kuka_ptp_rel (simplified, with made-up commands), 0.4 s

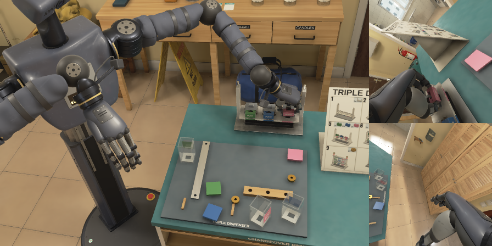R joints 112 30 -79 112 -101 97 -100, 484 -58 445, 0 0 -100, 100 0 0, 96, tips 15 -12 123, 21 106 124, 4 106 125, -13 107 122, -28 104 102. L joints 69 82 -95 91 41 -54 66, 473 617 105, -14 20 -97, -79 -61 -1, 21, tips 16 -22 124, 14 -71 125, 6 -45 63, -10 -43 56, -22 -42 51. Torso joints 835. Base. Camera 1115 -274 1123, -60 39 -70, 63 77 -12

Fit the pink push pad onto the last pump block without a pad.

R: PTP_REL {A1 0.06, A2 -0.13, A3 0.00, A4 0.02, A5 0.02, A6 0.07, A7 0.13}
L: PTP_REL {A1 0.05, A2 0.37, A3 0.06, A4 0.35, A5 0.06, A6 -0.02, A7 -0.10}
L: GRIP(5.2)
L: SET_thumb({thumb_x -0.7, thumb_y 2.8, thumb_z 1.1})
L: SET_index({index_x -0.3, index_y -3.7, index_z 1.8})
